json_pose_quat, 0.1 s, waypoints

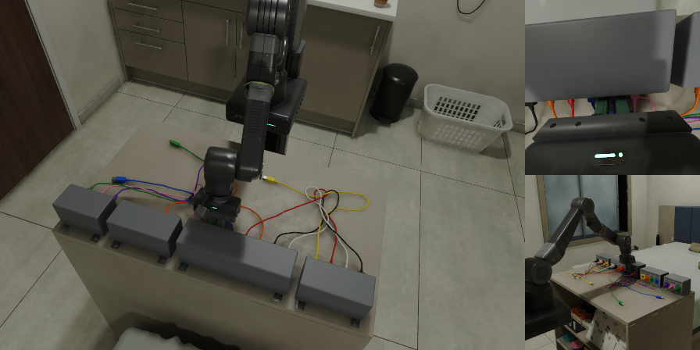R 713 58 894, 18 0 -98, 1 -100 0, 11. Base. Camera 1231 287 1739, -66 -15 -74, -30 95 7
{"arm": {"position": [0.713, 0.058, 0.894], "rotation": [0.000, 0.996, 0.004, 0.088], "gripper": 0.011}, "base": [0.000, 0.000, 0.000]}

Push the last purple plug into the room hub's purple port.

{"arm": {"position": [0.717, 0.058, 0.893], "gripper": 0.000}}
